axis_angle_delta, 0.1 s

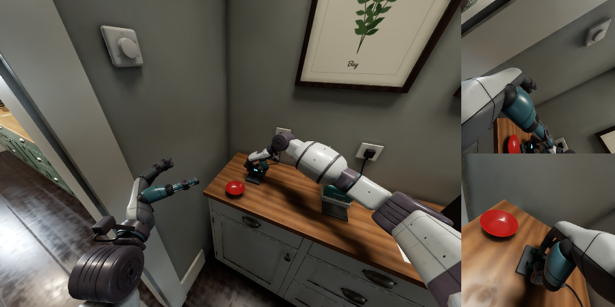R 784 -366 46, -2 -2 -100, 75 66 -2, 9, tips 24 37 134, 26 79 136, 9 54 92. L 585 9 311, 49 -87 8, -87 -49 3, 119, tips 21 13 152, 30 -130 154, 6 -130 154. Camera 194 -28 606, 80 -26 -54, -31 -95 0

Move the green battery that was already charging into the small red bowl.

right position: 0.3 2.2 0.1; rotation: -0.62 0.71 -0.34 3.1; gripper: 1.0; thumb: 0.0 0.0 0.0; index: 0.0 0.1 0.0; middle: 0.0 0.0 0.0
left position: 0.0 0.0 -0.1; rotation: -0.24 0.82 -0.52 0.1
